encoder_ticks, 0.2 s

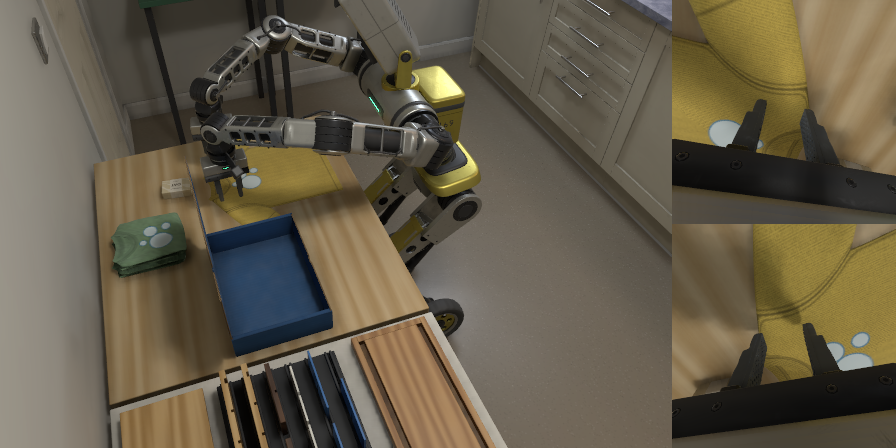R joints 115 11 -120 61 -57 82 141, 550 -88 39, 0 0 -100, -98 18 0, 42. L joints 118 10 -126 61 -51 80 130, 549 89 44, 0 0 -100, 100 2 0, 39. Torso joints 230. Base. Camera 613 1231 1052, -21 -67 -71, -95 32 -2
3353,2176,681,2745,1404,2981,3658,42,3386,2160,619,2745,1468,2959,3526,39,230,0,0,2048

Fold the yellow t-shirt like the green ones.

3330,2149,679,2699,1404,2981,3655,42,3371,2141,601,2723,1475,2940,3619,39,230,0,0,2048
